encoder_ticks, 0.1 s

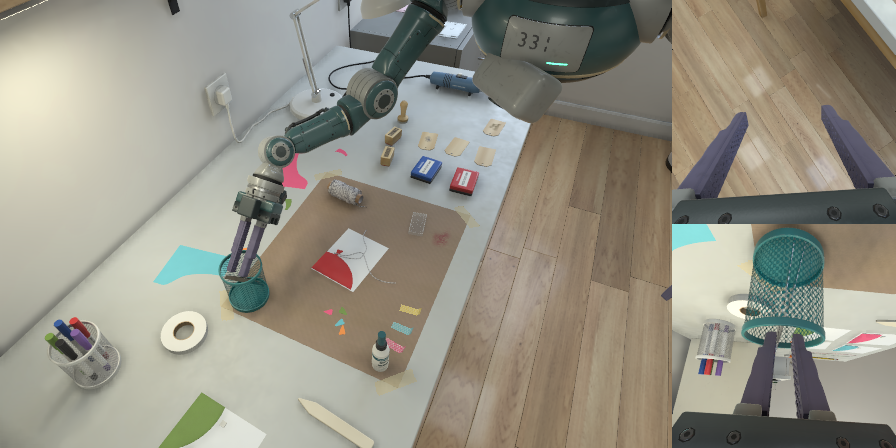R joints 37 16 27 46 28 -46 -45, 535 -386 882, 75 0 -66, 0 100 0, 16. L joints -13 63 10 107 -103 64 -21, 343 331 942, 44 -29 -85, -48 -87 5, 80. Torso joints 622. Camera 890 33 1533, -59 -34 -73, -46 89 -4
2465,2232,2356,2574,2372,1526,1534,16,1898,2765,2163,3260,878,2777,1813,80,622

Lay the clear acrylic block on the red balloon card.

2400,2201,2378,2764,2325,1413,1598,16,1897,2765,2162,3260,878,2776,1812,80,622
